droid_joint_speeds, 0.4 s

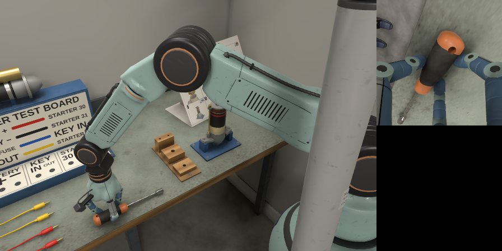R joints -41 56 82 -6 37 48, 424 385 21, 0 0 -100, 100 -4 0, 40, tips 0 -29 147, 25 15 146, -22 13 147. Torso joints 305. Base. Camera -173 501 744, 67 -45 -59, -56 -83 -1

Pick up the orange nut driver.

[0.00, -0.05, 0.04, 0.01, 0.00, 0.00, 0.89, 0.000, 0.037, -0.020, -0.031, -0.025, -0.018, 0.039, -0.025, -0.026, 0.000, 0.000, 0.000, 0.000]
